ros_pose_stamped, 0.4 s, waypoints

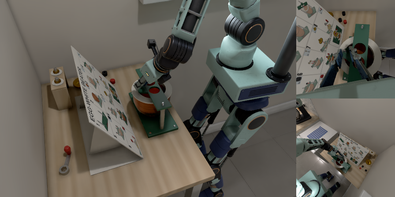R 432 35 172, 26 -52 -81, -88 -47 1, 26. Base. Camera 574 720 758, -17 -70 -69, -97 24 0
pose: {position: {x: 0.4324, y: 0.0348, z: 0.1720}, orientation: {x: 0.817, y: -0.489, z: 0.259, w: 0.163}}
gripper: {position: 0.0255}
base: {forward: 0.0000, left: 0.0000, turn_left: 0.000}

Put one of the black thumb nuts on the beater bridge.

pose: {position: {x: 0.4357, y: 0.0299, z: 0.2210}, orientation: {x: 0.817, y: -0.489, z: 0.258, w: 0.164}}
